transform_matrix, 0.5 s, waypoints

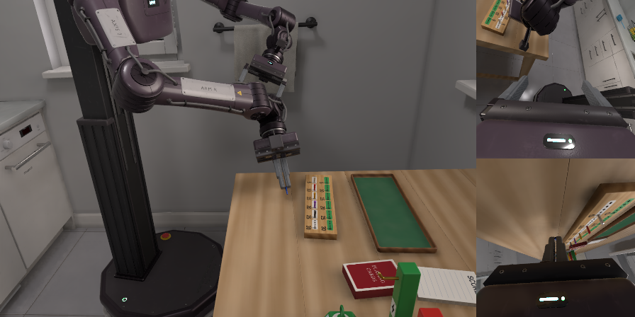R 523 -253 38, 29 -67 -68, 95 25 17, 3. L 402 41 173, -24 -75 -62, -91 -5 40, 110. Camera 619 -1031 489, -23 87 -44, 97 23 -6
right matrix: -0.056 0.954 0.294 0.523 0.697 0.248 -0.672 -0.253 -0.714 0.167 -0.679 0.038; gripper: 0.003
left matrix: 0.331 -0.913 -0.237 0.402 -0.664 -0.047 -0.746 0.041 0.670 0.405 -0.622 0.173; gripper: 0.110

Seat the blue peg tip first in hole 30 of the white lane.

right matrix: 0.227 0.911 0.345 0.525 0.787 0.037 -0.616 -0.260 -0.574 0.412 -0.708 0.063; gripper: 0.000
left matrix: 0.330 -0.914 -0.237 0.402 -0.664 -0.047 -0.746 0.041 0.670 0.404 -0.623 0.173
